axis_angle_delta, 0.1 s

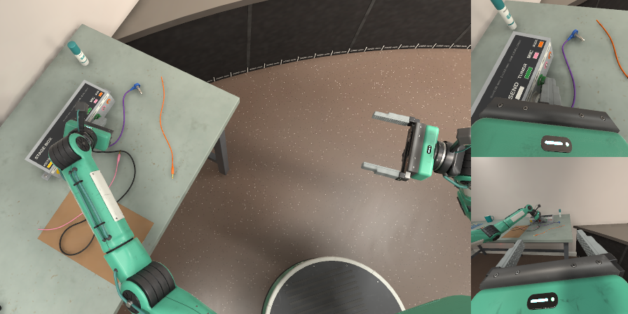R 509 -68 246, 56 82 -7, 83 -56 5, 110. L 848 555 37, 66 -20 -72, -53 -81 -26, 0. Camera 340 288 959, 30 -8 -95, -29 -96 -1

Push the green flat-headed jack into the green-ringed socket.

right position: 0.0 0.0 0.0
left position: 0.6 0.5 0.0; rotation: 0.41 -0.70 0.58 0.7
